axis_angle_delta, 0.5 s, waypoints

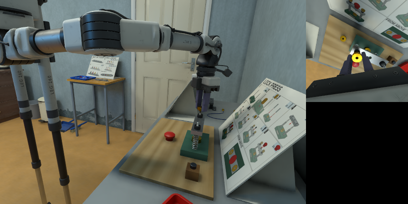R 777 358 155, 0 0 -100, 75 -66 1, 28. Base. Camera 901 -260 352, -46 84 -29, 87 49 4

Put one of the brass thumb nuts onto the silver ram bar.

position: 0.0 0.0 -1.1; rotation: 0.88 -0.46 0.12 0.1; gripper: 2.2
base: 0.0 0.0 0.0
